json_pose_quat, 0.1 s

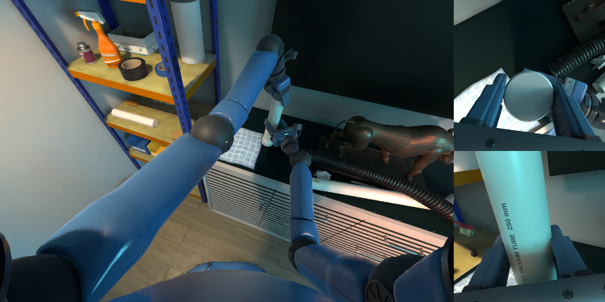R 703 -205 179, 95 32 -1, 32 -95 1, 49. L 702 -208 306, 20 -37 -91, -88 -48 0, 56. Camera 105 0 757, 60 0 -80, 0 -100 0
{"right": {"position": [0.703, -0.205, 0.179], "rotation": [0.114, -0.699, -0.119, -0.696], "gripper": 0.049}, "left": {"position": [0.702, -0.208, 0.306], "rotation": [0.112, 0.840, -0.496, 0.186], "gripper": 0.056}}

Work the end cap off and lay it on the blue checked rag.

{"right": {"position": [0.703, -0.206, 0.180], "rotation": [0.114, -0.698, -0.117, -0.697], "gripper": 0.039}, "left": {"position": [0.703, -0.208, 0.310], "rotation": [0.111, 0.841, -0.496, 0.185], "gripper": 0.047}}
